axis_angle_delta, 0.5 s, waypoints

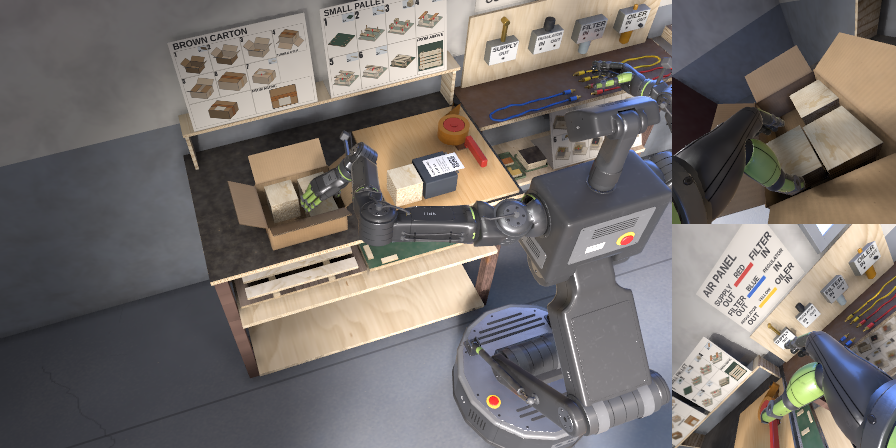R 465 -299 321, 52 84 -15, 84 -54 -9, 96, tips 15 -12 123, 21 106 124, 4 106 125, -13 107 122, -28 104 102. L 464 583 118, 20 8 -98, 1 -100 -8, 89, tips 16 2 124, 21 -102 125, 3 -102 126, -13 -102 122, -26 -102 103. Base. Camera -742 839 1481, 62 -15 -77, -30 -95 -6

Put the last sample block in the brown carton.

right position: 0.0 0.0 0.0
left position: -0.1 -0.9 12.6; rotation: 0.16 0.02 -0.99 3.1; gripper: 9.4; thumb: -0.1 0.6 0.0; index: 0.0 0.1 0.0; middle: 0.0 0.1 -0.1; ring: 0.0 0.0 -0.1; little: -0.2 0.0 0.0
base: 0.0 0.0 0.0
